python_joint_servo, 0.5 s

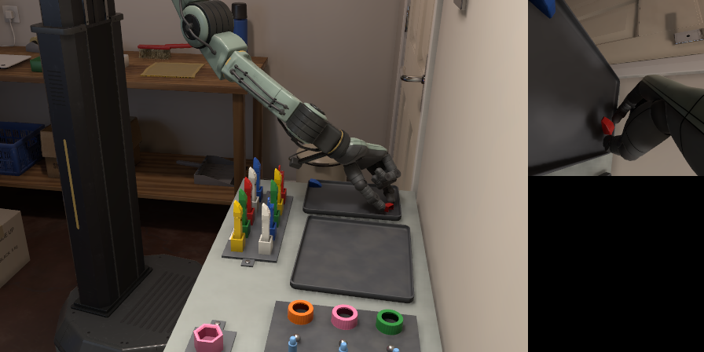R joints 22 30 37 61 -46 -142, 745 -129 29, 62 -22 -75, 35 94 1, 13, tips 19 33 148, 21 79 150, 8 52 90, -14 48 79. Torso joints 782. Base. Camera 864 -1290 617, -30 85 -42, 94 34 1
arm.servo_j([0.382, 0.519, 0.647, 1.058, -0.794, -2.485])
arm.gripper.move(0.013)
arm.move_thumb(0.019, 0.033, 0.148)
arm.move_index(0.021, 0.079, 0.150)
arm.move_middle(0.008, 0.052, 0.090)
arm.move_ring(-0.014, 0.048, 0.079)
torso.move(0.782)
base.move(0.000, 0.000, 0.000)

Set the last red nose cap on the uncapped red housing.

arm.servo_j([0.372, 0.498, 0.681, 1.042, -0.764, -2.439])
arm.move_thumb(0.019, 0.034, 0.148)
arm.move_index(0.020, 0.078, 0.150)
arm.move_middle(0.008, 0.052, 0.089)
